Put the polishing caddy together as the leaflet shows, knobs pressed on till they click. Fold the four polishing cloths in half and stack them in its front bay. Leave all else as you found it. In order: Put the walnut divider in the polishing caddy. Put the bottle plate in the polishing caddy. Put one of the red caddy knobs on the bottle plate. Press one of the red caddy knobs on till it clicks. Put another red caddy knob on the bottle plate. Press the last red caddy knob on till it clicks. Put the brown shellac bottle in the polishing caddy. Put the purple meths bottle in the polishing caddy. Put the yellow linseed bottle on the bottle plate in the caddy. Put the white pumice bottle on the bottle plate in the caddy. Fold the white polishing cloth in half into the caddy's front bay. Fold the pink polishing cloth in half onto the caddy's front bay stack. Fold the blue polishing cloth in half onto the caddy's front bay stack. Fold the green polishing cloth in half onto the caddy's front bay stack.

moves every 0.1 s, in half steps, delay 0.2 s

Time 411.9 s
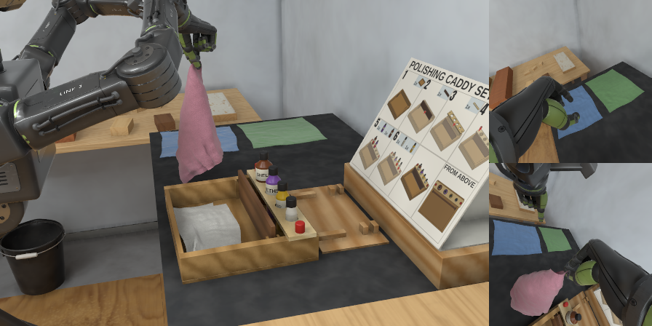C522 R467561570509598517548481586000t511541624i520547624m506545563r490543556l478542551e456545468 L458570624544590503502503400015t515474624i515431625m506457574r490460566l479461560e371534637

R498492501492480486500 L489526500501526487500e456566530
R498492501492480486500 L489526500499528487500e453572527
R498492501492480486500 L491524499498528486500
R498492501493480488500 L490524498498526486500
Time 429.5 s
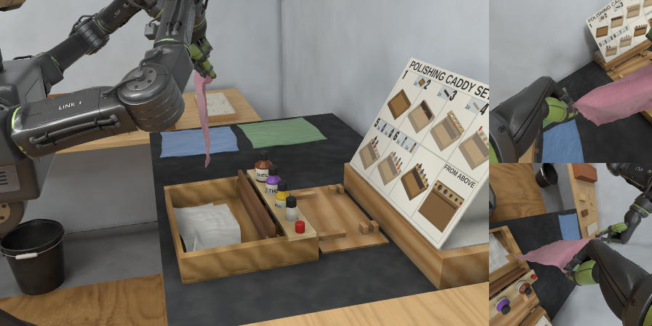C522 R475564545549586512446519582000t510541624i520546624m506545563r490543556l478542551e459552456 L465562594516598489403514481000t515463626i516448626m506455563r490457556l478458551e381552641

hold
hold
hold
hold
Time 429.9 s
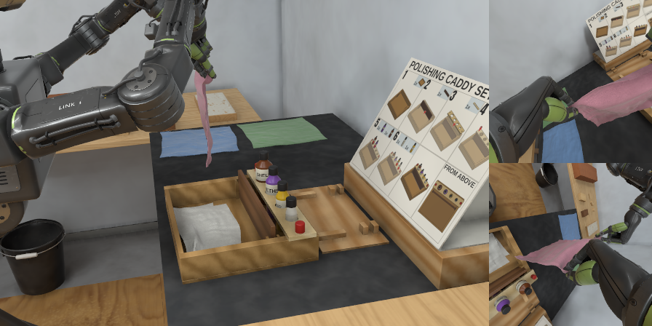C522 R475564545549586512446519582000t510541624i520546624m506545563r490543556l478542551e459552456 L465562594516598489403514481000t515463626i516448626m506455563r490457556l478458551e381552641

hold
hold
hold
hold
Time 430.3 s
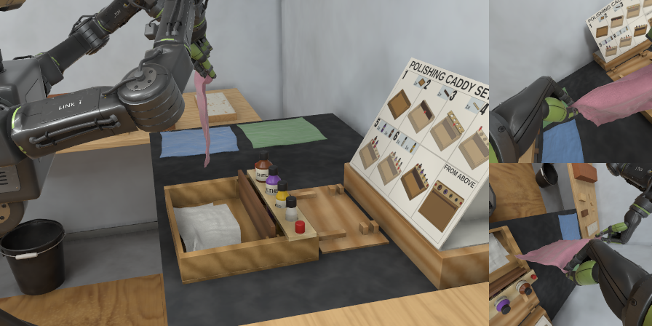C522 R475564545549586512446519582000t510541624i520546624m506545563r490543556l478542551e459552456 L465562594516598489403514481000t515463626i516448626m506455563r490457556l478458551e381552641

hold
hold
hold
hold
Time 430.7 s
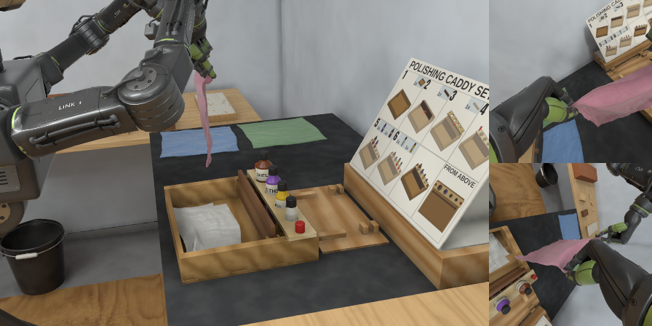C522 R475564545549586512446519582000t510541624i520546624m506545563r490543556l478542551e459552456 L465562594516598489403514481000t515463626i516448626m506455563r490457556l478458551e381552641

hold
hold
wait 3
R500500489 L500498489500496500500
R503500481 L502498480500492500500
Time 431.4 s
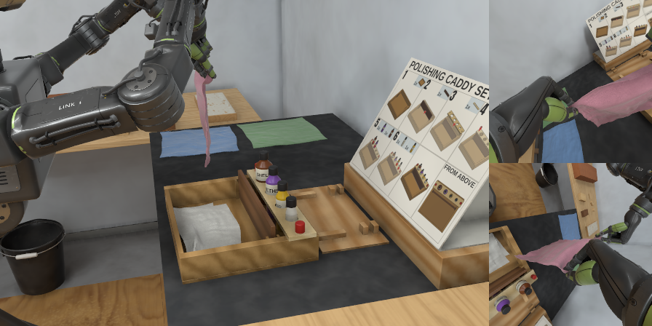C522 R475564545549586512446519582000t510541624i520546624m506545563r490543556l478542551e459552456 L465562594516598489403514481000t515463626i516448626m506455563r490457556l478458551e381552641

R507500475 L505498472
R508500473 L505498472
R507500471 L506498469
R506500469 L506500467
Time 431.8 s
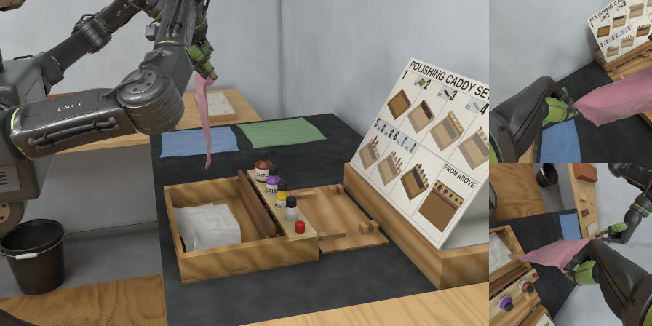C522 R477564541549586512446519582000t510541624i520546624m506545563r490543556l478542551e459553453 L466563590516598489404514477000t515463626i516448626m506455563r490457556l478458551e385550639

R509500466 L507500465
R511502465 L508500464
R512502462 L509500461
R513502460e495506467 L509500459
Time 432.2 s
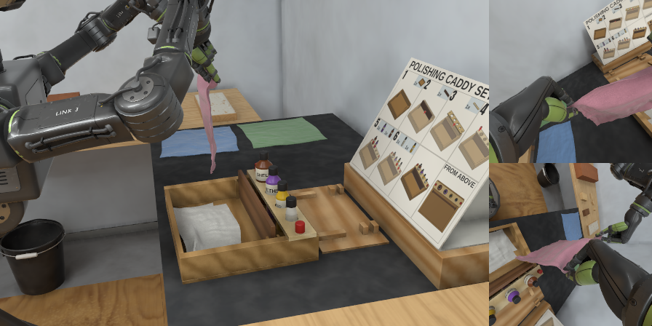C522 R479565535549586512446519582000t510541624i520546624m506545563r490543556l478542551e458555447 L468563584516598489404514477000t515463626i516448626m506455563r490457556l478458551e390548637

R513502455e494506466 L508498457
R513502455e494506470 L509498455
R513504455e494510470 L510500452
R515504454e494512470 L510500452
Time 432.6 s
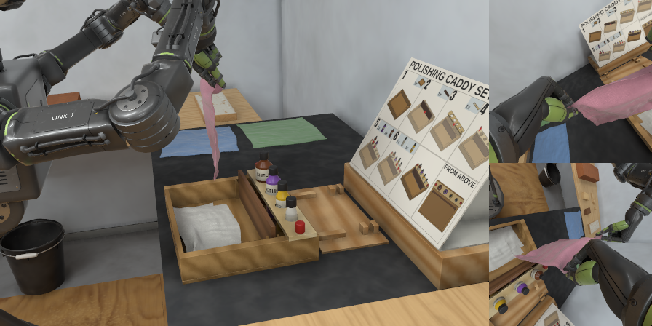C522 R482566526549586512446519582000t510541624i520546624m506545563r490543556l478542551e457557440 L470563575516598489404514477000t515463626i516448626m506455563r490457556l478458551e396546633

R517502454e492508471 L511500454
R517504454 L511502454
R517504454 L510502452e532486469
R517504454 L512500451e532480467
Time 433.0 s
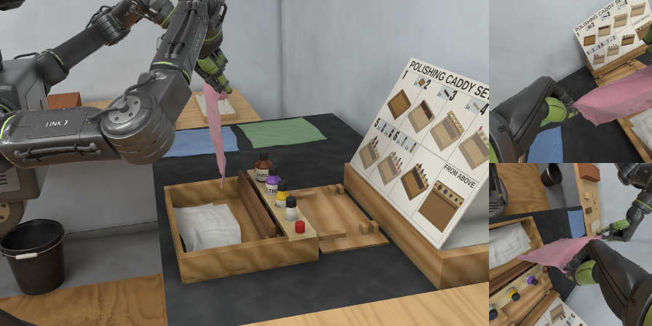C522 R486567517549586512446519582000t510541624i520546624m506545563r490543556l478542551e455559434 L473564565516598489404513477000t515463626i516448626m506455563r490457556l478458551e404544627

R517506454 L512502451
R517508454 L513502453
R518506455 L511502454
R519506457 L512504456
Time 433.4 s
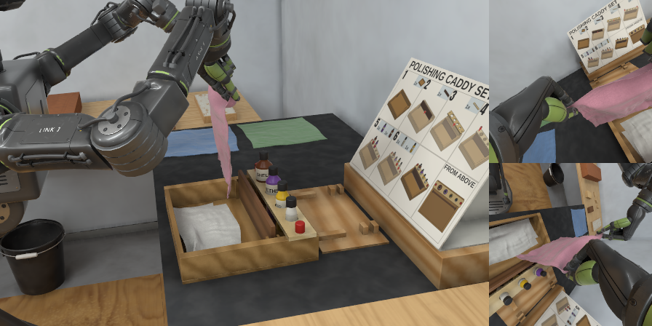C522 R490568507549587512446519582000t510541624i520546624m506545563r490543556l478542551e453561427 L476565555516598489404514477000t515463626i516448626m506455563r490457556l478458551e410540620

R516508461 L511504459
R515508463 L509504461
R514508466 L508506464
R513508468 L508506468
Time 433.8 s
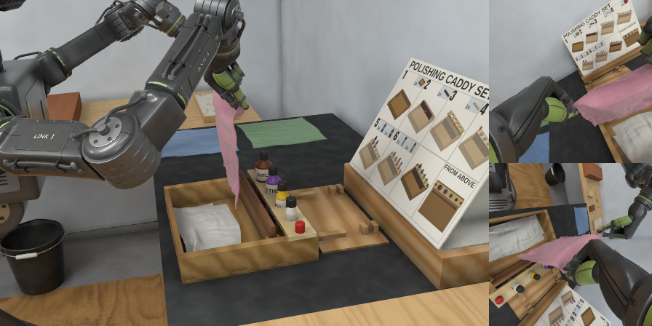C522 R495570498549587512446519582000t510541624i520546624m506545563r490543556l478542551e451563423 L479566545516598489404513477000t515463626i516448626m506455563r490457556l478458551e416539613

R512510473 L506508473
R512512477 L505508476
R510512483 L505510481
R507512486 L504510483
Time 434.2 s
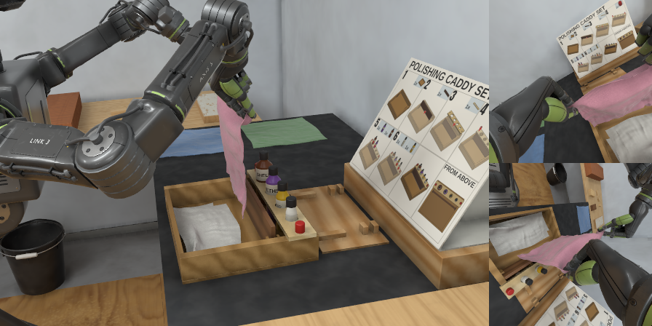C522 R498573491549587512446519582000t510541624i520546624m506545563r490543556l478542551e450565420 L481568538516598490404513477000t515463626i516448626m506455563r490457556l478458551e420539607

R504512489 L502510488
R503514492 L501512491
R504514494 L500512496
R502512495 L501512497
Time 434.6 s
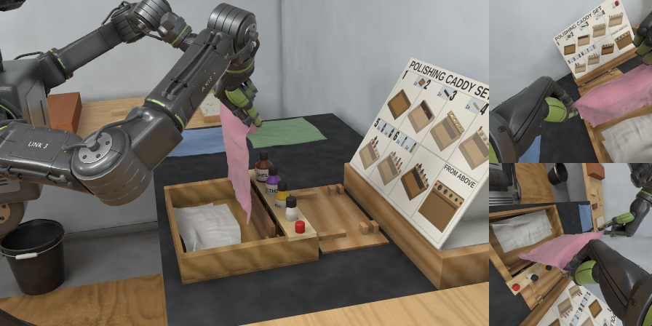C522 R500576488549587512446519582000t510541624i520546624m506545563r490543556l478542551e449567418 L483571535516598489404513477000t515463626i516448626m506455563r490457556l478458551e422540605

R501512497 L499512498
R500512500 L497514499502500499500
R501512502 L498512501
R499512503 L499510503
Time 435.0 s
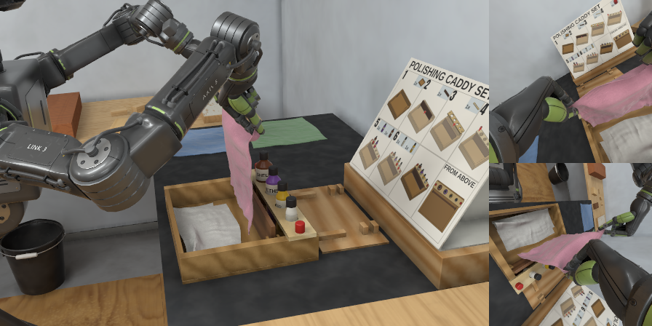C522 R501579487548587512446519582000t510541624i520546624m506545563r490543556l478542551e449568418 L483574533516598489404513477000t515463626i516448626m506455563r490457556l478458551e423541604

R499512503 L499510503
R499510503 L497510503
R499508503 L497510503
R498508501 L497508503
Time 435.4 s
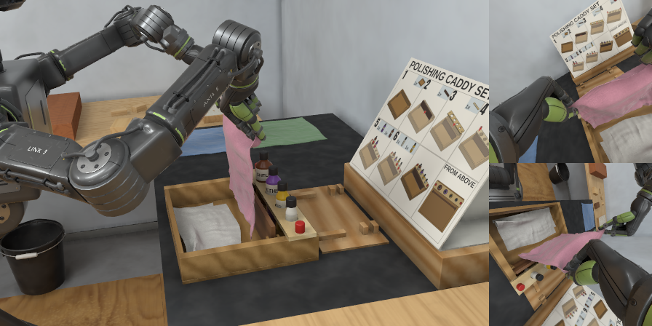C522 R502582487549587512446519582000t510541624i520546624m506545563r490543556l478542551e448570417 L483577533516598490404514477000t515463626i516448626m506455563r490457556l478458551e423542605

R498506501 L497506503
R499504503 L497504503
R499502503 L499502503
hold
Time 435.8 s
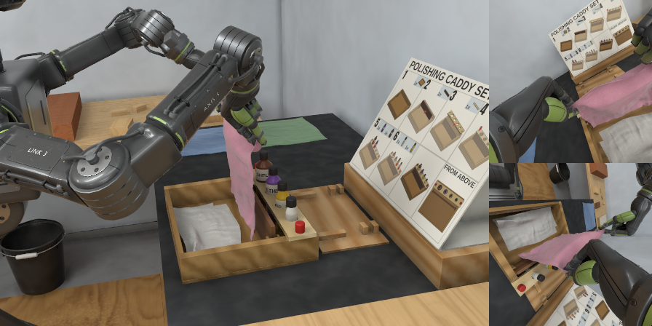C522 R502584487549587512446519582000t510541624i520546624m506545563r490543556l478542551e448571417 L483579534516598490404514477000t515463626i516448626m506455563r490457556l478458551e423543605

L496498502
hold
hold
hold
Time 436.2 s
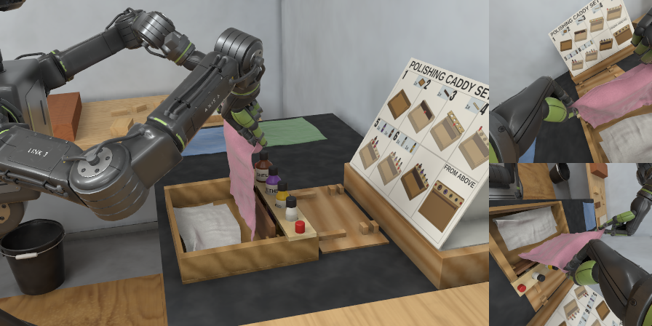C522 R502585487549587512446519582000t510541624i520546624m506545563r490543556l478542551e448571417 L483579534516598490404514477000t515463626i516448626m506455563r490457556l478458551e423544605

R497498503 L497496503
R495498504 L496496506
hold
L497498503
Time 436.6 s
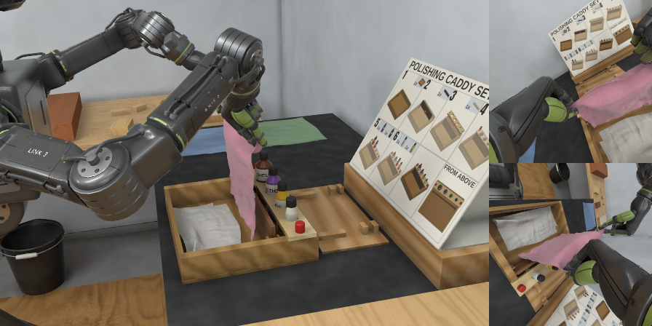C522 R502585488549587512446519582000t510541624i520546624m506545563r490543556l478542551e448571417 L483579534516598490404514477000t515463626i516448626m506455563r490457556l478458551e423543605

hold
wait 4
R498498501 L496500502
R499502498e498492496 L496504502
R501504497e499496498 L496506502
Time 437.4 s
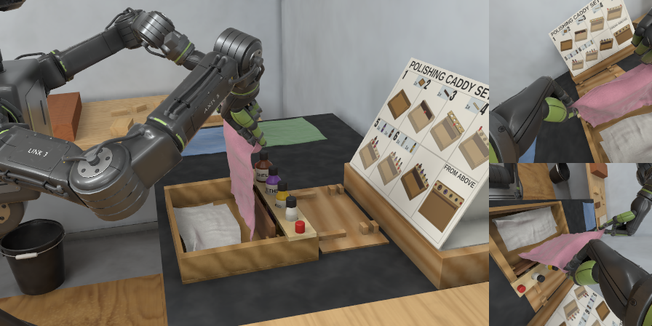C522 R502585488549587512446519582000t510541624i520546624m506545563r490543556l478542551e448571417 L483579534516598490404514477000t515463626i516448626m506455563r490457556l478458551e423544605

R501502497 L496506502
R499504498 L497506499
R499504498 L497508499
R498506496 L495510498
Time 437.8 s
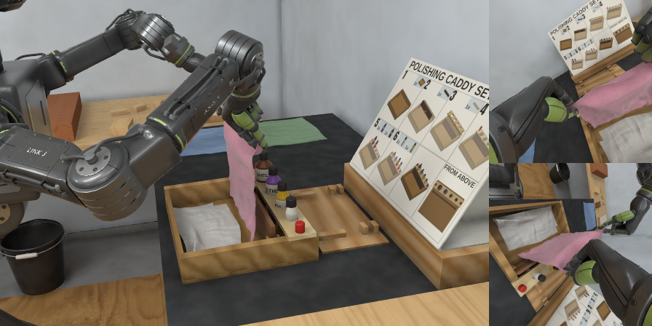C522 R502586487548587512446519582000t510541624i520546624m506545563r490543556l478542551e448571416 L483581534516598490404514477000t515463626i516448626m506455563r490457556l478458551e423545605

R497506497 L495508498
R495506498 L493508499
R492506497 L490508498
R489506496 L488508497
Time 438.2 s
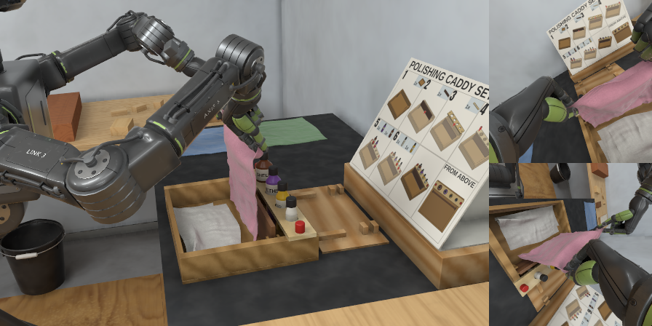C522 R502588486548587512446519582000t510541624i520546624m506545563r490543556l478542551e447572415 L483583533516598490404514477000t515463626i516448626m506455563r490457556l478458551e424546605

R488506497 L486506497
R483506496 L481506497498500501500
R479506496 L479506496
R478506494 L477508497
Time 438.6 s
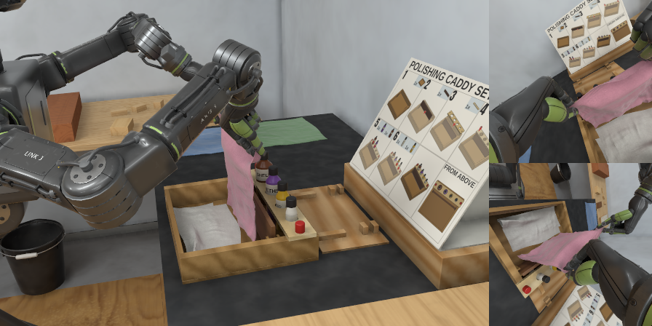C522 R500590485549587512446519582000t510541624i520546624m506545563r490543556l478542551e445573413 L481585532516598490404514477000t515463626i516448626m506455563r490457556l478458551e424546605

R475508493 L477510497501500502500
R473510494 L474512496
R473514494 L472512495499500503500
R472516495 L472514495499500503500
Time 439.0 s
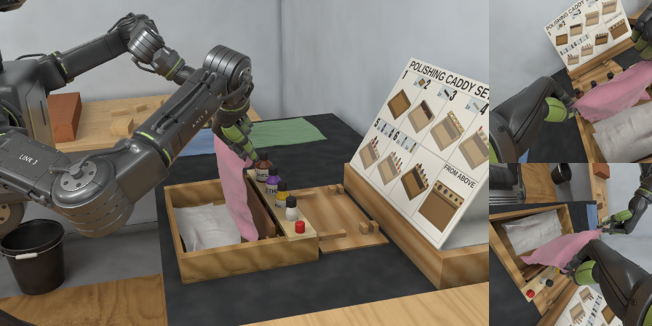C522 R496592484549587512446519582000t510541624i520546624m506545563r490543556l478542551e442574409 L476588531515598490404513477000t515463626i516448626m506455563r490457556l478458551e424547605

R472518495 L472518497500500504500
R472520495 L472522497
R473522494 L472522495499500503500
R473522494 L473522494497500503500
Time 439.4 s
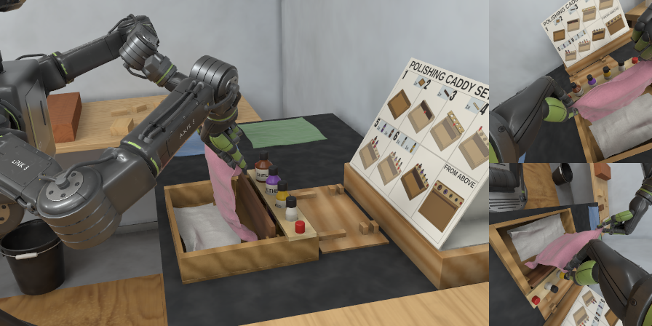C522 R490596482549587512446519582000t510541624i520546624m506545563r490543556l478542551e438576405 L471592529513599489403510477000t515463626i516448626m506455563r490457556l478458551e425548605

R472522495 L473522494
R472522495 L472522497499500503500
R473520494 L472522497
R473520494 L474520496500500504500
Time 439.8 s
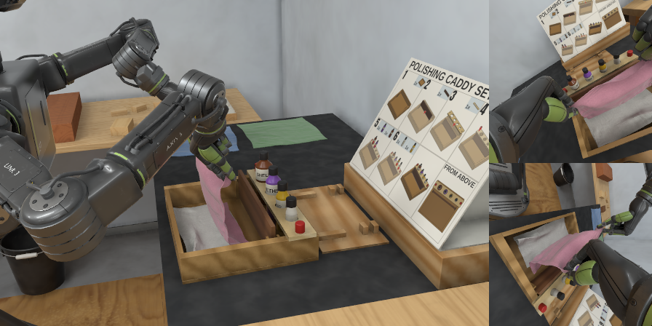C522 R485601481548587513446518582000t510541624i520546624m506545563r490543556l478542551e434578401 L465597528511599488403508477000t515463626i516448626m506455563r490457556l478458551e426550604

R474520496 L474520496
R476520495 L474520496499500503500
R476518495 L476520495499502503500
R476518495 L477518497499500503500
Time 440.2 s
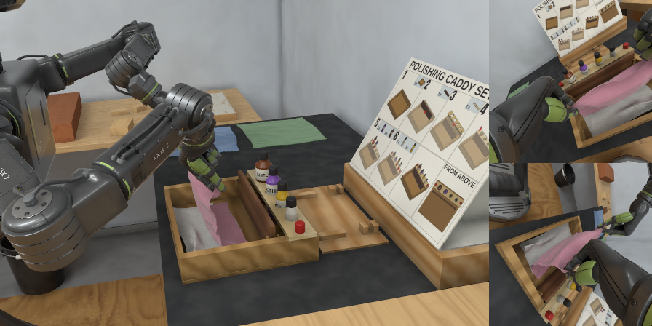C522 R479606480548587513446518582000t510541624i520546624m506545563r490543556l478542551e430579397 L460602526509599488403506477000t515463626i516448626m506455563r490457556l478458551e427552603

R476516495 L478516499499500503500
R477516497e485490489 L480516498499500503500
R480514498e485492489 L481516497500500504500
R481512497 L482516499
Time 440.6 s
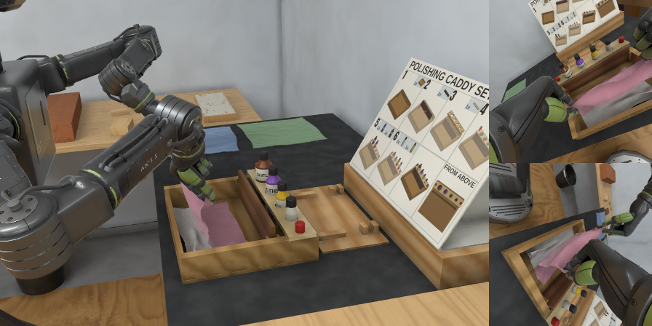C522 R475610478548587513446518582000t510541624i520546624m506545563r490543556l478542551e426578394 L456606525507599487403504477000t515463626i516448626m506455563r490457556l478458551e428554603

R481514497498500501500 L482514499499500503500
R483512496 L484512498499500503500
R486510497 L484510498
R488508498 L487508499501500502500
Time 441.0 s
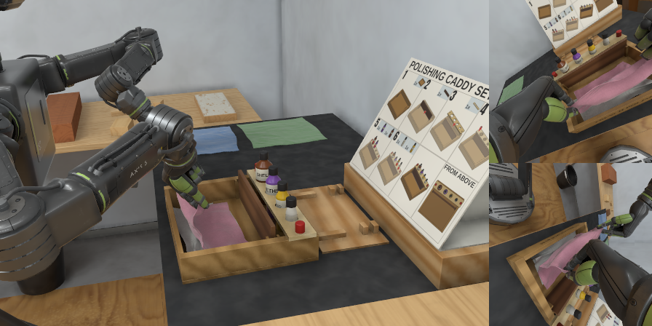C522 R471614477548587512446518582000t510541624i520546624m506545563r490543556l478542551e423578393 L452610524505599487403501477000t515463626i516448626m506455563r490457556l478458551e429556602

R488508498 L489508500499500503500
hold
hold
hold
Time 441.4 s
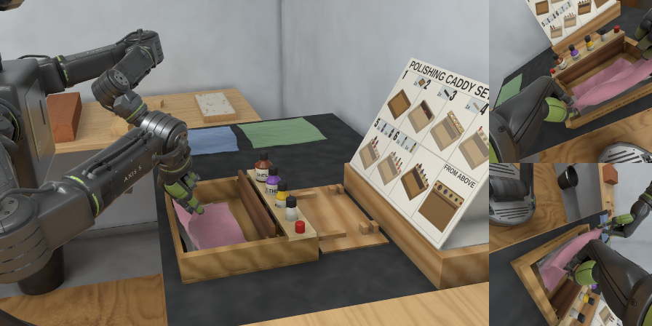C522 R469616477548587512446518582000t510541624i520546624m506545563r490543556l478542551e421578391 L450612524503599487403500477000t515463626i516448626m506455563r490457556l478458551e429557601

hold
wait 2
R501498502 L499498503501500497500
R505498502 L504500505
R508500503 L507502506501500497500
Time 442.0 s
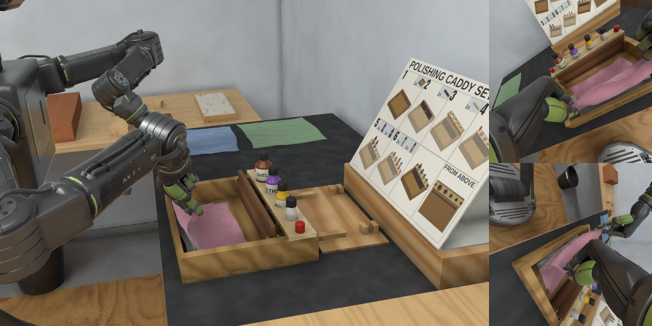C522 R469616477548587512445518582000t510541624i520546624m506545563r490543556l478542551e421578392 L450612524504599487403500477000t515463626i516448626m506455563r490457556l478458551e429557601

R508500503 L509502505500500496500
R508500503 L508500503
R508498503 L508500503500500496500
R508498503 L507500506
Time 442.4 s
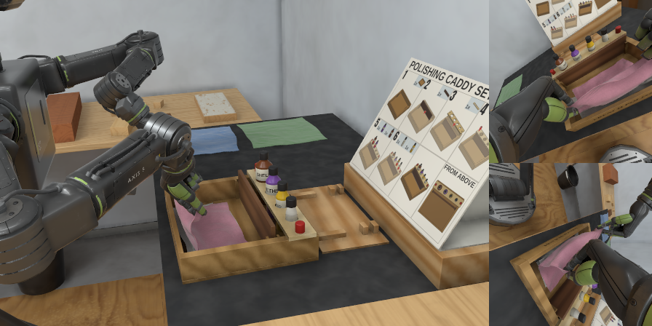C522 R471616477548587512445518582000t510541624i520546624m506545563r490543556l478542551e423578393 L453613524506599487403503477000t515463626i516448626m506455563r490457556l478458551e429557601

R508500503 L507502506501500497500
R508500503 L509502505500500496500
R505500502 L508502503500500496500
R505500502 L506502504501500497500
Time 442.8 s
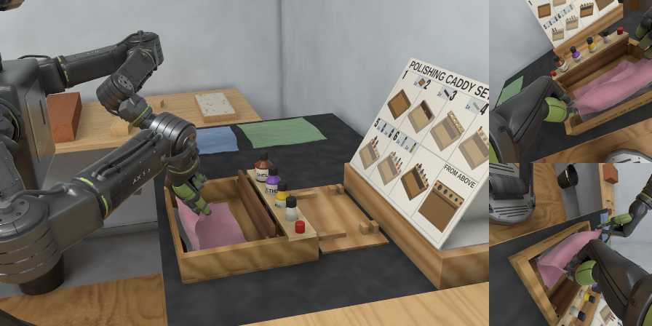C522 R473617478548587512445518582000t510541624i520546624m506545563r490543556l478542551e424579394 L455614525508599488403505477000t515463626i516448626m506455563r490457556l478458551e429558602

R508500503 L506502504503502497500
R508502503 L508502503500500496500
R508502503 L509502505500500496500
R506502504 L507502506
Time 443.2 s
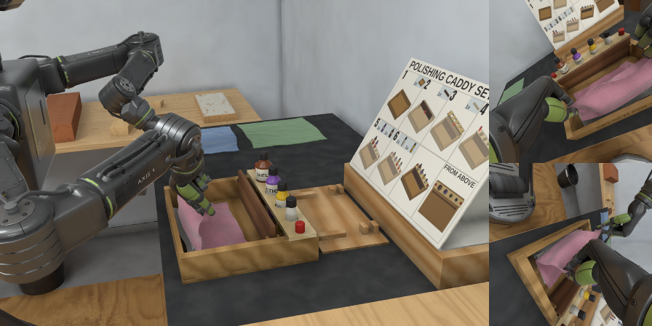C522 R475617478548587512445518582000t510541624i520546624m506545563r490543556l478542551e425580395 L457614525511599489403508477000t515463626i516448626m506455563r490457556l478458551e429558602

R506502504 L506502504501500497500
R507502501 L506504504500500496500
R507502501 L506504504500500496500
R506502504 L506504504
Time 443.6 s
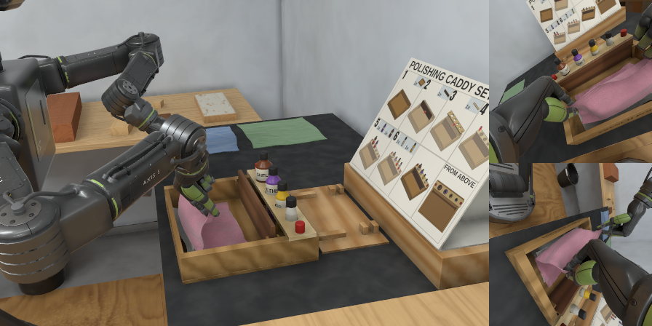C522 R477618479548587512446518582000t510541624i520546624m506545563r490543556l478542551e426580396 L459616526513599489403510477000t515463626i516448626m506455563r490457556l478458551e429559602

R506502504 L506504504501500497500
R505502502 L507504506500500496500
R507502501 L508504503500500496500
R507502501 L506504504
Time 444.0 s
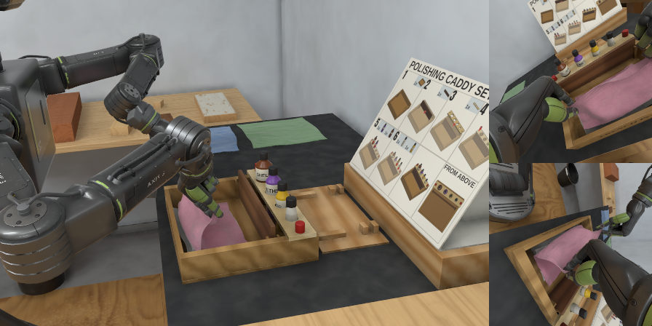C522 R479619479548587512445519582000t510541624i520546624m506545563r490543556l478542551e428581396 L461617527515598490403513477000t515463626i516448626m506455563r490457556l478458551e429560602

R505504502 L506504504501500497500
R506504504 L506504504
R506504504 L506504504501500497500
R505504502 L506504504500500496500
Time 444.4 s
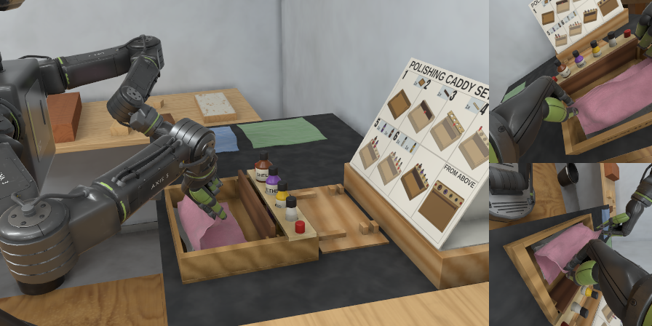C522 R481620479548587512445519582000t510541624i520546624m506545563r490543556l478542551e429582397 L463618527517598490404514477000t515463626i516448626m506455563r490457556l478458551e429561602

R505504502 L506504504
R505502502 L506506504501500497500
R506502504 L507506506501500497500
R506504504 L506506504500500496500
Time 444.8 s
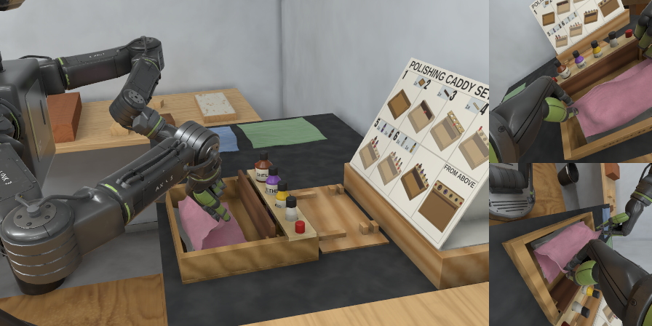C522 R482622480548587512445519582000t510541624i520546624m506545563r490543556l478542551e429583398 L465620527519598491404517477000t515463626i516448626m506455563r490457556l478458551e429562602

R505506502 L506504504
R505504502 L505504502501500497500
R505504502 L504506505501500497500
R505504502 L504506505
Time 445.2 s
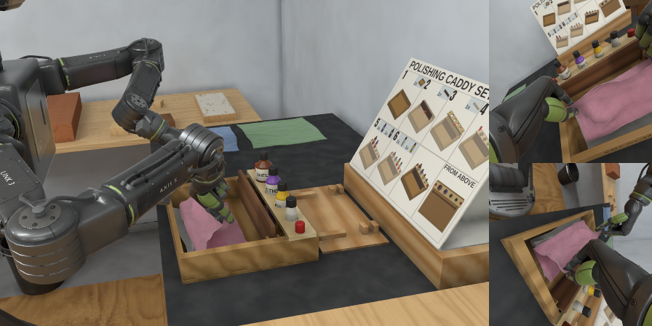C522 R484623480548587512445518582000t510541624i520546624m506545563r490543556l478542551e430584399 L467621528521597491404519477000t515463626i516448626m506455563r490457556l478458551e429563602

R505506502 L506506504500500496500
R505506502 L506506504
R505506502 L504506505
R505506502 L506504504501500497500
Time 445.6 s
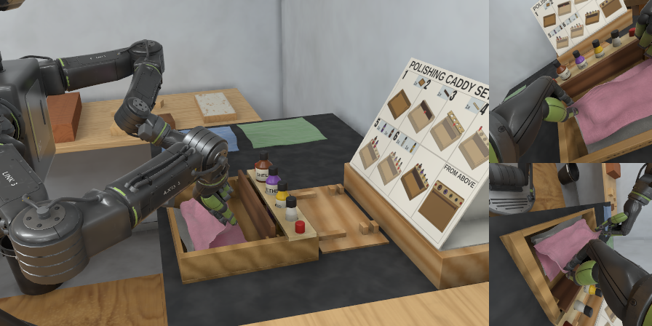C522 R486625481548587512445519582000t510541624i520546624m506545563r490543556l478542551e431584400 L469623528523597492405521477000t515463626i516448626m506455563r490457556l478458551e430564602

R505506502 L504506505
R503504503 L503508503501500497500
R503504503 L504508505
R505506502 L504506505498500496500
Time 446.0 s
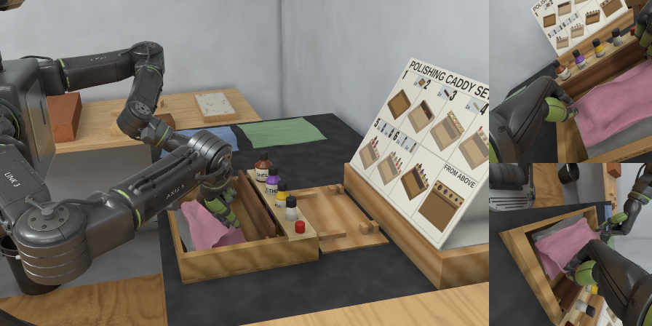C522 R487626481548587512445519582000t510541624i520546624m506545563r490543556l478542551e432585401 L471625529525597492405522478000t515463626i516448626m506455563r490457556l478458551e430565602

R505508502 L504506505498500496500
R503506503 L503506503501500497500
R503506503 L505506502501500497500
R505506502 L503508503
